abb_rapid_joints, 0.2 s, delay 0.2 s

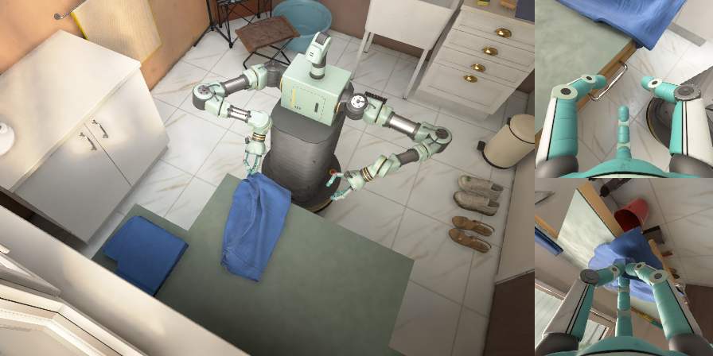R joints 101 33 -105 140 -163 103 144, 469 -96 855, 65 10 -76, -37 90 -20, 2, tips 0 -7 147, 7 7 147, -8 5 148. L joints 71 92 -73 134 -93 45 -85, 404 285 880, 50 -58 -64, -45 -81 38, 56, tips 0 36 146, 32 -18 147, -31 -18 146. Torso joints 216. Base. Camera 1133 342 2183, -43 -23 -87, -47 88 0
T_ROB_R: MoveAbsJ [101.1,32.8,-104.5,139.8,-163.4,102.8,143.6], vmax, fine, tool0;
T_ROB_R: g_MoveTo 1.6;
T_ROB_R: Set_thumb [0.0,-6.5,146.9];
T_ROB_R: Set_index [6.9,7.0,147.4];
T_ROB_R: Set_middle [-8.5,5.4,148.5];
T_ROB_L: MoveAbsJ [70.8,92.5,-73.1,133.8,-92.8,44.7,-84.9], vmax, fine, tool0;
T_ROB_L: g_MoveTo 56.5;
T_ROB_L: Set_thumb [0.0,36.2,146.2];
T_ROB_L: Set_index [31.7,-18.0,147.0];
T_ROB_L: Set_middle [-31.1,-18.2,146.4];
Set_torso [215.6];
Set_base [0.0,0.0,0.0];

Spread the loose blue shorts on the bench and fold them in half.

T_ROB_R: MoveAbsJ [100.7,34.4,-105.3,140.7,-164.3,101.2,144.6], vmax, fine, tool0;
T_ROB_R: g_MoveTo 43.8;
T_ROB_R: Set_thumb [0.0,23.6,125.3];
T_ROB_R: Set_index [-27.8,-15.4,113.8];
T_ROB_R: Set_middle [29.9,-16.8,111.2];
T_ROB_L: MoveAbsJ [70.7,92.5,-73.1,133.8,-92.9,44.7,-84.9], vmax, fine, tool0;
T_ROB_L: g_MoveTo 56.4;
T_ROB_L: Set_index [31.6,-18.3,147.2];
T_ROB_L: Set_middle [-31.9,-17.6,146.4];
Set_base [0.1,0.0,0.0];
